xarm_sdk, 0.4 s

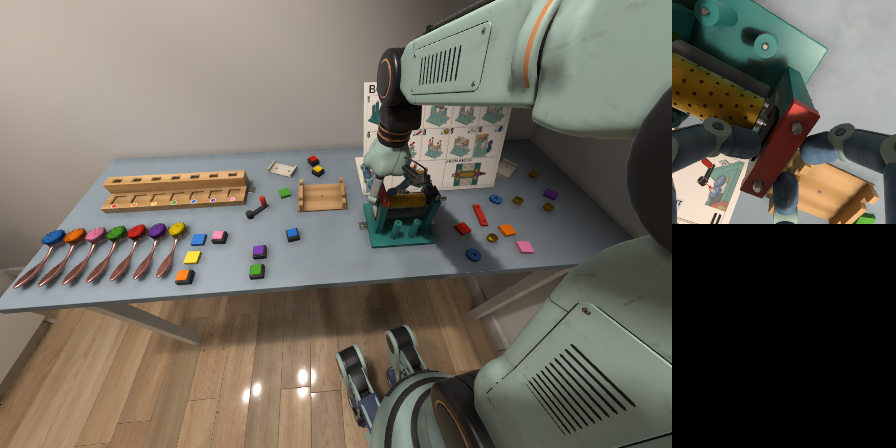R 398 -40 121, 1 1 -100, 27 96 1, 28, tips 0 -26 132, 16 11 132, -17 11 132. Base. Camera 77 185 507, 57 -20 -80, -34 -94 0
arm.set_servo_cartesian([398.0, -39.8, 120.7, 179.2, 0.5, 164.2])
arm.set_gripper_position(167)
arm.move_thumb(0.0, -25.8, 132.3)
arm.move_index(16.5, 10.8, 131.8)
arm.move_middle(-16.9, 11.2, 131.8)
base.move(0.0, 0.0, 0.0)

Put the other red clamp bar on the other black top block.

arm.set_servo_cartesian([397.9, -39.8, 126.6, 179.2, 0.5, 164.2])
arm.set_gripper_position(285)
arm.move_thumb(0.0, -32.2, 132.9)
arm.move_index(27.2, 15.1, 132.9)
arm.move_middle(-26.5, 15.6, 132.9)
base.move(0.1, 0.2, 0.0)
